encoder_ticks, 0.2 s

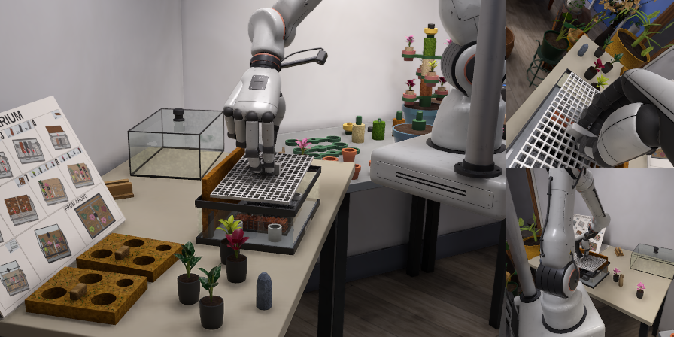R joints -47 13 122 35 55 -125, 273 412 133, 2 -3 -100, -53 85 -3, 6, tips 21 53 176, 34 80 178, 9 80 178, -15 60 79, -31 59 72. Torso joints 514. Base. Camera -673 1294 526, 71 -64 -30, -67 -75 0
1516,2192,3438,2443,2674,621,6,21,53,176,34,80,178,9,80,178,-15,60,79,-31,59,72,514,0,0,2048

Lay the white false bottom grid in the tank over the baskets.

1518,2193,3445,2459,2666,609,0,24,79,167,31,67,174,8,69,173,-15,61,79,-30,59,72,514,0,0,2048
